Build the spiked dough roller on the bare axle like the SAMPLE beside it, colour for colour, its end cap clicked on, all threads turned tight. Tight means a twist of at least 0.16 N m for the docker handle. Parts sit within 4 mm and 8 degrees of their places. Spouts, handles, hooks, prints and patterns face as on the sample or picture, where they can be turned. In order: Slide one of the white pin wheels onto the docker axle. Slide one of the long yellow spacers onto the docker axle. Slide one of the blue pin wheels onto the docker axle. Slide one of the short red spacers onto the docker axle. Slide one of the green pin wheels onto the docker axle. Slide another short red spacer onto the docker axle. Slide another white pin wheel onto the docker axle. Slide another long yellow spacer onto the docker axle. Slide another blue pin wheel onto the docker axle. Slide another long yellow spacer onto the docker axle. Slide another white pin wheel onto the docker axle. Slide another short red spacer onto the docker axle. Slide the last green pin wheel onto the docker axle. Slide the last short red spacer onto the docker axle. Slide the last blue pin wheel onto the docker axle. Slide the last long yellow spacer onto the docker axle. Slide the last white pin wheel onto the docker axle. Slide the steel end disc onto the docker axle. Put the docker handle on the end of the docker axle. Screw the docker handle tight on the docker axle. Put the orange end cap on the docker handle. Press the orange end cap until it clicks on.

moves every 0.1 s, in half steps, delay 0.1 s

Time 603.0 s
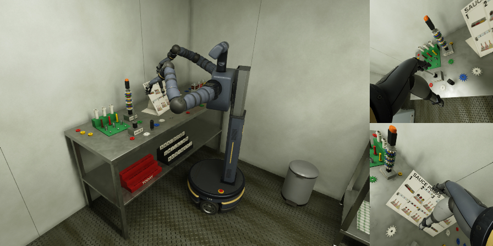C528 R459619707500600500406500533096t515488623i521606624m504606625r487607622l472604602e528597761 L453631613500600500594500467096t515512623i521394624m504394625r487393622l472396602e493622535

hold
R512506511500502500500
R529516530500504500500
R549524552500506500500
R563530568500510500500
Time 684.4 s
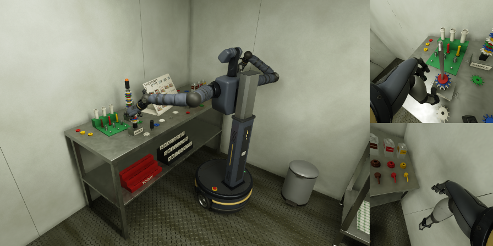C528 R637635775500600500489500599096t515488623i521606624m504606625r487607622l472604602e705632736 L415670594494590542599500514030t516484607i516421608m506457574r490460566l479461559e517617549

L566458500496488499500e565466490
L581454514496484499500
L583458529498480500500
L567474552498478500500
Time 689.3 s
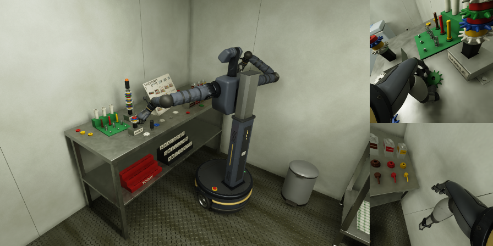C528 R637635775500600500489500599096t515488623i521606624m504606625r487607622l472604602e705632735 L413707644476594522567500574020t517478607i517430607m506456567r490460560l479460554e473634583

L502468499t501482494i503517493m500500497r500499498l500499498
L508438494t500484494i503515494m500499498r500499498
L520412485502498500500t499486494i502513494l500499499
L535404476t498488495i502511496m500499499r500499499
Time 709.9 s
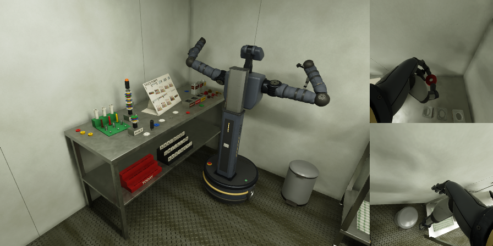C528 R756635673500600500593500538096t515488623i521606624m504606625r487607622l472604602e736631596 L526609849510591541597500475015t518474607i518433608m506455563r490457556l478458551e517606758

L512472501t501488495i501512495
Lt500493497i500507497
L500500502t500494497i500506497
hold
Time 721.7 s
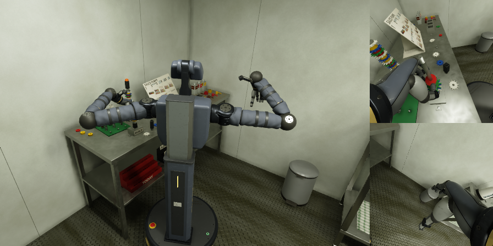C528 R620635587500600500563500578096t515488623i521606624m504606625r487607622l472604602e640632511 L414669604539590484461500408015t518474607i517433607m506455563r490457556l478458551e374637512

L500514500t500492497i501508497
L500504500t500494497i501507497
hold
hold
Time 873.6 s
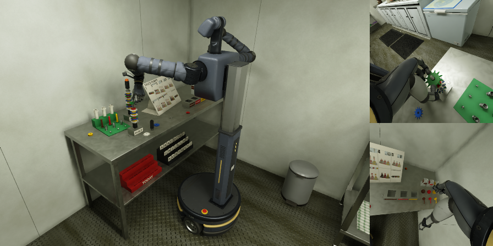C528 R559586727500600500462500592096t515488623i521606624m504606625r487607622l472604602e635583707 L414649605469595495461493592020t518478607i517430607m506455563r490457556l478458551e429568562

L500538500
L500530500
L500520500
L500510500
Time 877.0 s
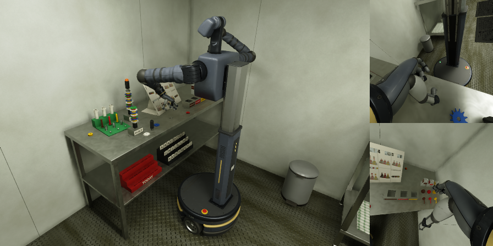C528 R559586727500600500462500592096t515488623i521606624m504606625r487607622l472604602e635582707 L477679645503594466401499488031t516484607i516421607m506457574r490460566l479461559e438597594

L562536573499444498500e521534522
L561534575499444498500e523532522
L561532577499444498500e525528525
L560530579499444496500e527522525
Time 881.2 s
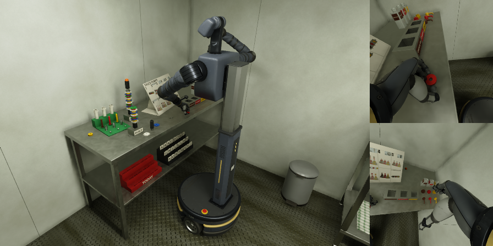C528 R559586727500600500462500592096t515488623i521606624m504606625r487607622l472604602e635582707 L512707695540591487470500405019t518478606i517430607m506456574r490460566l479461560e467628611

Lt500490497i501508496l501500497
Lt500491498i501508497m500500497r500500497
Lt500491498i501508498m500500497r500500497l501499498
Li501509498m500500497l501500498
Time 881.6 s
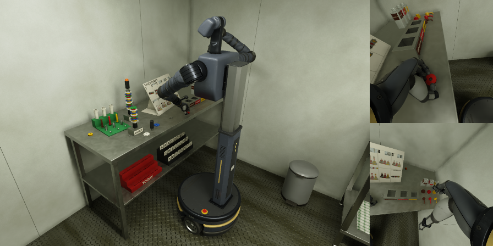C528 R559586727500600500462500592096t515488623i521606624m504606625r487607622l472604602e635582707 L512707695540591487470500405015t518474605i517432606m506456571r490460563l479461557e467628610

Lt500491497m500500497r500500497l500500498
L500498498t501490497i502511496m500500497r500500497l500500498
L499480498m500500497l500500498e485492494
L495454497t500491497i501509497m500500497r500499497l500499498e470484488
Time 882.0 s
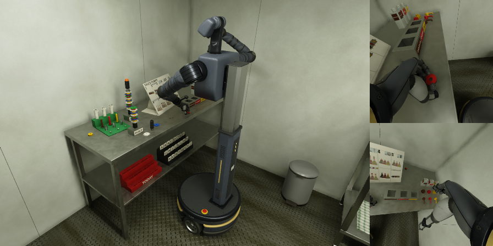C528 R559586727500600500462500592096t515488623i521606624m504606625r487607622l472604602e635582707 L512707695540591487469500405014t518474606i517432607m506456567r490460560l479460554e467628610

L481428485t500495498i501505498m500500497l500499498e449476473
L464416472e433462462
L446422461m500499498r500499499l500499499
L434434450498502500500t500494498i501506498l500499499
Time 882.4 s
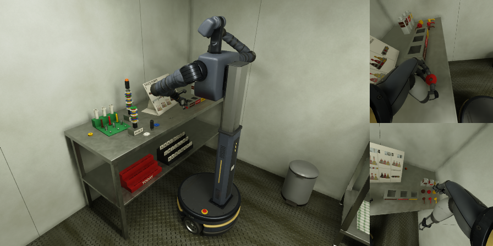C528 R559586727500600500462500592096t515488623i521606624m504606625r487607622l472604602e635582707 L506691691540591488470500405015t517474606i518432607m506456564r490460557l478459552e456622605

L427444444t500493497i501507497r500499499
L424452443t500492497i501508497r499499499
L420460442500504500500t501490496i501509496r499498499e455476433
L418462442t501489496i502510496e461476432
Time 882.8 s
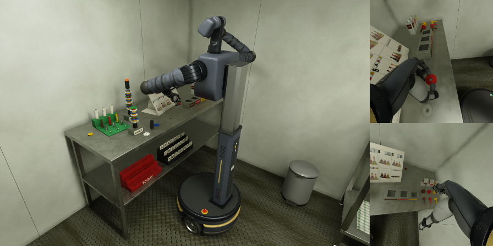C528 R559586727500600500462500592096t515488623i521606624m504606625r487607622l472604602e635582707 L490679678540591487469500405015t517474606i517432607m506455563r490458556l478458551e442614591

L418466442e468480432
L415466443499502498500e473480435
L415468443e478482439
L415468443498504500500e484482442
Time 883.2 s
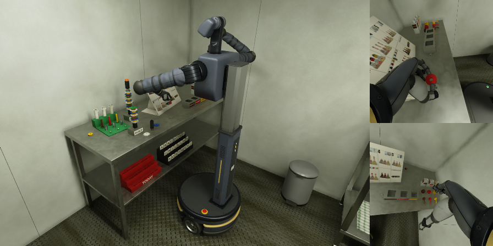C528 R559586727500600500462500592096t515488623i521606624m504606625r487607622l472604602e635583707 L471671666540591487467500405015t517473606i518432607m506455563r490457556l478458551e435609576

L415468445e487480445
L415466445500502500500e489482454
L414464447500502500500t501491497i501509497e490480456
L414462447t501492497i500508497e493480463
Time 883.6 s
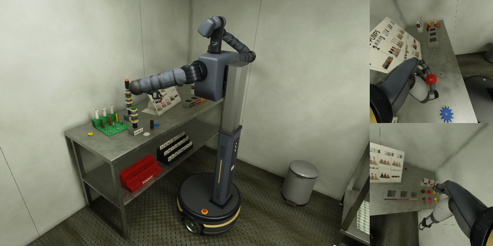C528 R559586727500600500462500592096t515488623i521606624m504606625r487607622l472604602e635582707 L452664653539591486466500406015t517473606i518432607m506455563r490457556l478458551e431605563

L416460450498502500500t501494498i500507498e493476469
L416456450500504500500i500505498
L418452450t500496498i501504498
L419448453
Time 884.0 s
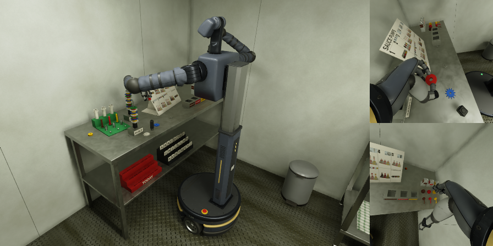C528 R559586727500600500462500592096t515488623i521606624m504606625r487607622l472604602e635583707 L433654642539591485464500407015t518474606i517432608m506455563r490457556l478458551e430600555

L424446452498502500500t500494498i501505498
L428444449i501507498e496468491
L435444440t500492498i501508497e496466483
L444450430500502500500t501493498i501507497e499472473
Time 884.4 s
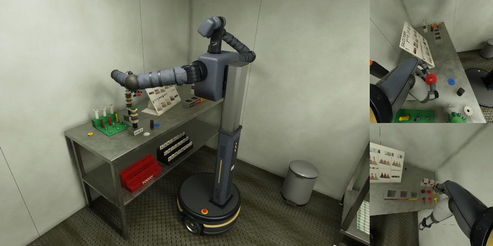C528 R559586727500600500462500592096t515488623i521606624m504606625r487607622l472604602e635582707 L416642631539591485463500407015t517474606i517432607m506455563r490457556l478458551e429594552

L458470415t500496498i500504498
L468492407
L479506420498502500500
L488512441t500496499
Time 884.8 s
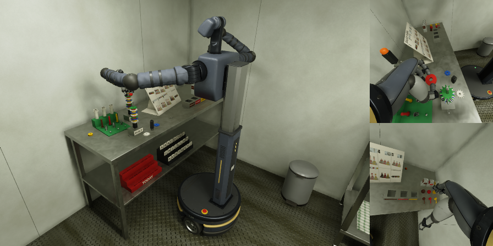C528 R559586727500600500462500592096t515488623i521606624m504606625r487607622l472604602e635583707 L407637612539591485463500407015t517474606i517432607m506455563r490457556l478458551e430591543

L495510470
hold
hold
hold
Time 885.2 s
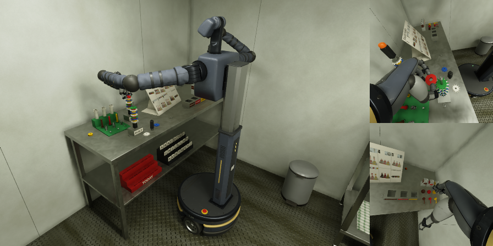C528 R559586727500600500462500592096t515488623i521606624m504606625r487607622l472604602e635583707 L406639606539591484462500408015t517474606i517432607m506455563r490457556l478458551e431591538

hold
hold
L522500493
L543500486
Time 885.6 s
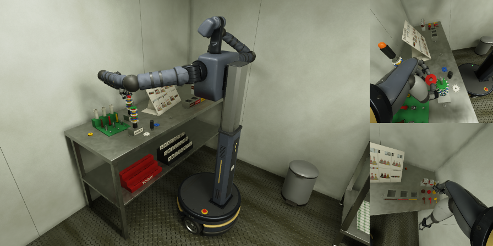C528 R559586727500600500462500592096t515488623i521606624m504606625r487607622l472604602e635583707 L407639606539591484462500408015t517474606i517432607m506455563r490457556l478458551e431591538

L536504487
L521512491502500500500
L507520498
L500526500e500502500
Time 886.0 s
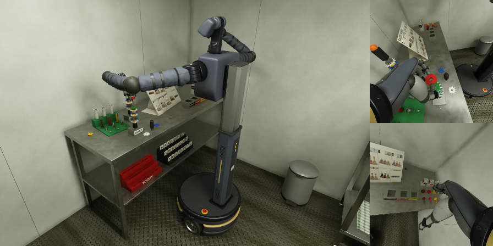C528 R559586727500600500462500592096t515488623i521606624m504606625r487607622l472604602e635582707 L413640604539591484462500408015t517474606i517432607m506455563r490457556l478458551e433592531

L500530502
L500526500
L500516498
L500504500
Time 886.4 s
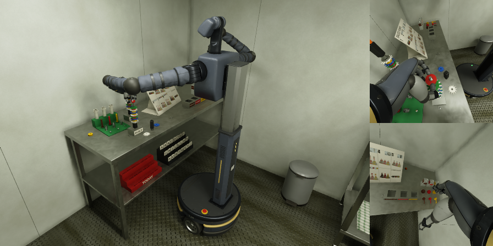C528 R559586727500600500462500592096t515488623i521606624m504606625r487607622l472604602e635582707 L413646604539591484462500408015t517474606i517432607m506455563r490457556l478458551e433593531

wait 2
L500500500
hold
L500504500
L500524500
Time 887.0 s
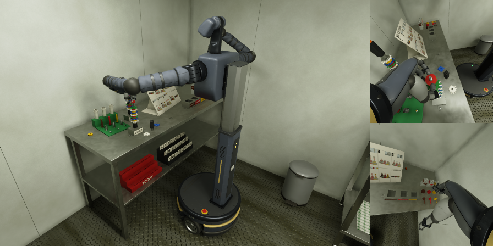C528 R559586727500600500462500592096t515488623i521606624m504606625r487607622l472604602e635583707 L413646604539591484462500408015t517474606i517432607m506455563r490457556l478458551e433593531

L500540500
L500540500
L500528500
L502514500
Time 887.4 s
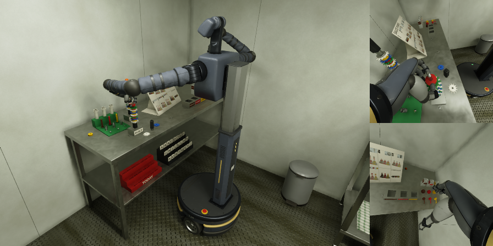C528 R559586727500600500462500592096t515488623i521606624m504606625r487607622l472604602e635583707 L413653604539591484462500408015t517474606i517432607m506455563r490457556l478458551e433596533

hold
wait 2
Lt500497499i500503499
Lt500499500i500501500
Lt500501500i500499500
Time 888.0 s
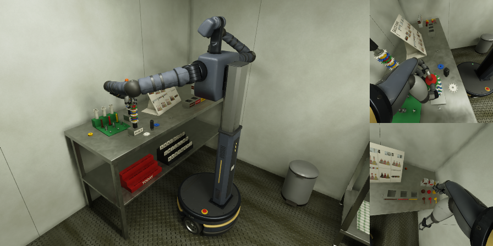C528 R559586727500600500462500592096t515488623i521606624m504606625r487607622l472604602e635583707 L413655604539591484462500408015t517474606i517432607m506455563r490457556l478458551e433597533

Lt500503500i500498500
Lt500504501i500496500
Lt499506501i499495500m500500501
Lt499504500m500501505r500501502l500500503
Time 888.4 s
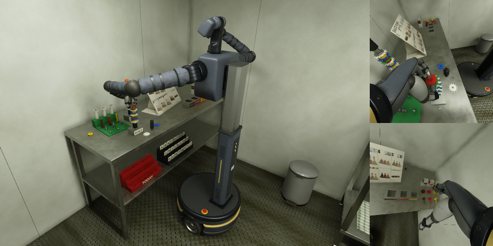C528 R559586727500600500462500592096t515488623i521606624m504606625r487607622l472604602e635583707 L413655604539591484462500408019t517477607i517430607m506455563r490457556l478458551e433597533

Lm500500506r500502506l500501504
Lm500500506r500501504l501502506
Lm500500506r501503504l501501503
Lm500501505r501502504l500501502
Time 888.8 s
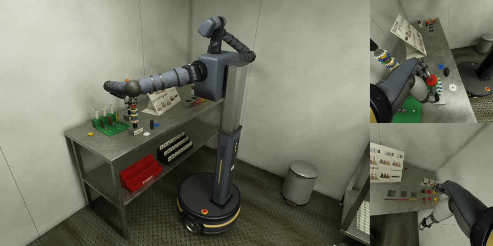C528 R559586727500600500462500592096t515488623i521606624m504606625r487607622l472604602e635583707 L413655604539591484462500408025t516481607i516426607m506456569r490459560l478459555e433597533

Ll500500502
Lm500500502r500500502
L498496500t499504500i499496500r499499502l501501503
L493482502l501501502
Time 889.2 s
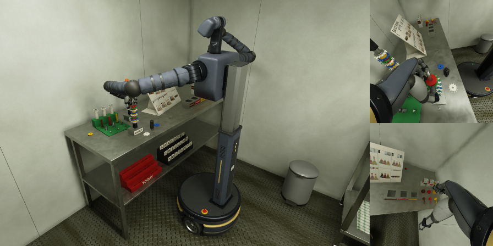C528 R559586727500600500462500592096t515488623i521606624m504606625r487607622l472604602e635583707 L413655604539591484462500408024t516481607i516426607m506457573r491461564l478460558e433597533

L484470506
L465472516
L453482523i500499500
L464488526500506500500e486492556
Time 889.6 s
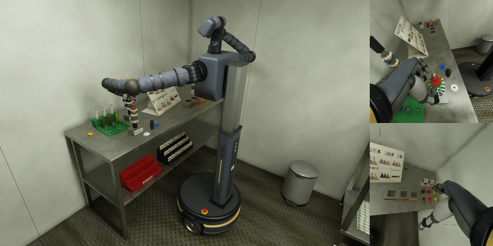C528 R559586727500600500462500592096t515488623i521606624m504606625r487607622l472604602e635582707 L409650605539591484462500408030t516484607i516422607m506456574r490460566l479461560e432596536

L490492532500512502500
L523494547500522502500
L551498560501532502500
L568504567501540504500
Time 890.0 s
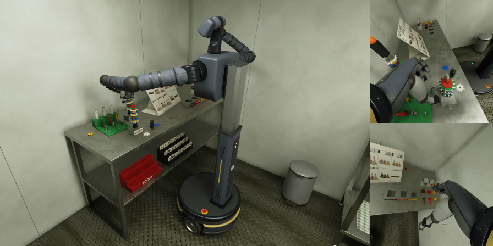C528 R559586727500600500462500592096t515488623i521606624m504606625r487607622l472604602e635583707 L407648613537591481453500412030t515484607i516422607m506456574r490460566l479461560e429595548

L578514565501542502500e499504553
L585524557503542503500
L585530546503542503500
L584542534502542500500
